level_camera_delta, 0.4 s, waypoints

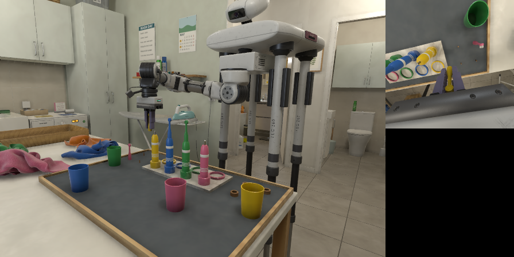R -176 155 925, 0 100 0, -78 0 62, 14. Base. Camera 333, 0 17 98, 100 -2 0

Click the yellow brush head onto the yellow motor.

R530467439500499499486 B499500500
